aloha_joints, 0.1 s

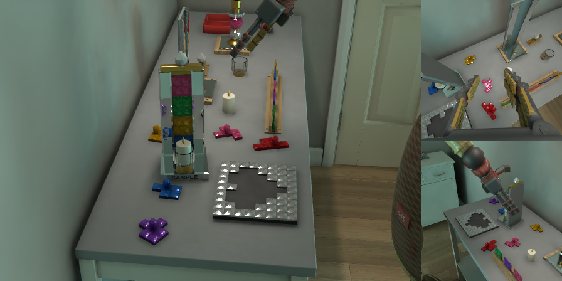R joints 54 -2 56 85 -129 -11 -62, 448 -510 262, 44 -36 -82, -63 -77 0, 60. Torso joints 285. Base. Camera 743 884 871, -13 -84 -54, -99 15 0
[0.948, -0.026, 0.971, 1.481, -2.259, -0.194, -1.088, 0.45, 0.285, 0.000, 0.000, 0.000]

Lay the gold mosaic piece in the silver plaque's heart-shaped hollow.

[0.950, 0.019, 1.003, 1.348, -2.259, -0.328, -1.217, 0.45, 0.285, 0.000, 0.000, 0.000]
